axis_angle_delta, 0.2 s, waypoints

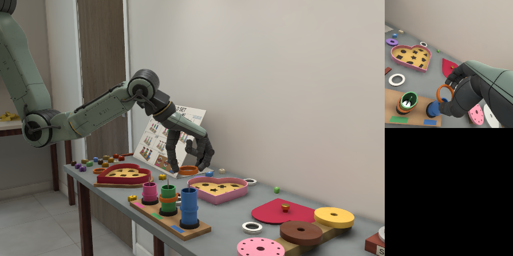R 356 -502 982, 1 1 -100, 84 -54 0, 51, tips 20 21 149, 31 91 150, 8 91 150, -13 51 67. Base. Camera -400 -1114 1262, 77 61 -17, 62 -79 -1

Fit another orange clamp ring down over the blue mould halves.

position: -1.5 -1.4 -1.0; rotation: -0.63 0.73 -0.25 0.3; gripper: 3.6; thumb: 0.1 1.0 -0.1; index: -0.1 -0.5 -0.1; middle: 0.0 -0.4 -0.1; ring: 0.0 0.0 0.0
base: 0.0 0.0 0.0
